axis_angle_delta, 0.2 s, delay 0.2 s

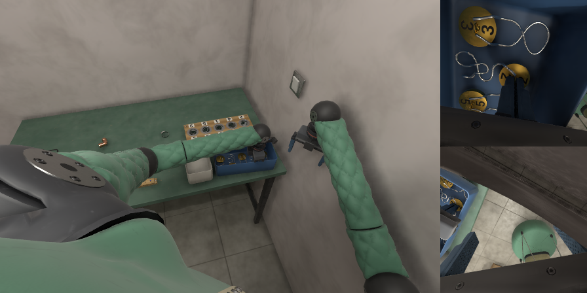R 736 77 248, 0 0 -100, 0 -100 0, 110. L 750 280 30, 0 0 -100, -74 -67 0, 2. Camera 129 50 900, 53 38 -76, 58 -82 0

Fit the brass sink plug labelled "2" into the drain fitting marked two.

right position: 0.0 0.0 0.0; rotation: 0.68 -0.73 0.03 0.1
left position: -0.1 -0.1 0.6; gripper: 0.0
